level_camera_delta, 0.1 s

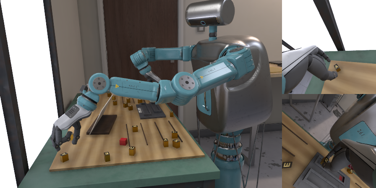R 55 325 1286, -15 99 -1, 99 15 8, 9, tips 16 29 124, 15 60 126, 7 45 62. L -254 330 710, -17 97 17, 69 -1 73, 26, tips 15 -18 124, 15 -76 125, 6 -43 74. Base. Camera 401, -1 24 97, 100 4 0

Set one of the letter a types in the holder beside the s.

R502501502501498500491t501513496i502487496m500500500 L490507500501498501501t500500500m500499500 B500500500
